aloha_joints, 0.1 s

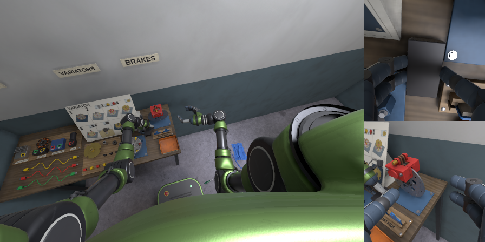R joints 18 -4 97 76 -95 14, 552 -151 238, 78 54 -31, 57 -82 0, 66, tips 0 -42 145, 12 41 146, -12 41 146. L joints -3 20 57 40 -73 81, 597 132 31, 10 2 -99, 2 -100 -2, 37, tips 0 27 144, 12 -27 146, -12 -27 146. Torso joints 813. Base. Camera 98 -18 952, 48 -13 -87, -26 -97 0
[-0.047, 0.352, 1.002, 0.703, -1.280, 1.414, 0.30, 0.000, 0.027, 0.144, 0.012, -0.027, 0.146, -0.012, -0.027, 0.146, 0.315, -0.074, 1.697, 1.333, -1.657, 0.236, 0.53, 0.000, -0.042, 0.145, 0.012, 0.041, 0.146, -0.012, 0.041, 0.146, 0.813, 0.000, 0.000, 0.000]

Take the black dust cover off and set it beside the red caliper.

[-0.047, 0.352, 1.002, 0.703, -1.280, 1.413, 0.18, 0.000, 0.009, 0.138, 0.012, -0.012, 0.142, -0.012, -0.012, 0.142, 0.315, -0.074, 1.697, 1.333, -1.657, 0.236, 0.53, 0.000, -0.042, 0.145, 0.012, 0.041, 0.146, -0.012, 0.041, 0.146, 0.813, 0.000, 0.000, 0.000]
